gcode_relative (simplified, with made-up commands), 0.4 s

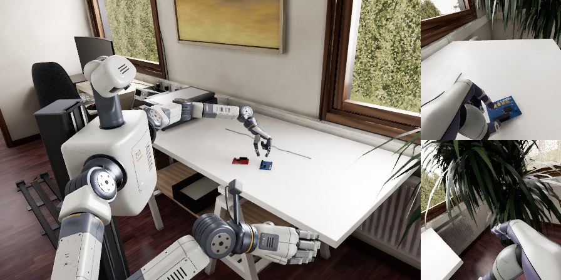R 565 -256 995, 31 76 -57, 94 -35 5, 96, tips 15 -12 123, 21 106 124, 4 106 125, -13 107 122, -28 104 102. L 516 534 789, -7 -46 -88, -99 15 0, 13, tips 15 -27 124, 15 -67 126, 6 -44 74, -10 -40 66, -22 -39 59. Base. Camera 493 -858 1526, -15 89 -42, 99 13 -7

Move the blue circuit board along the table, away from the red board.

T2 G91 G1 X-1.9 Y-16.2 Z-20.3 A0.0 B0.0 C0.0 S13.1
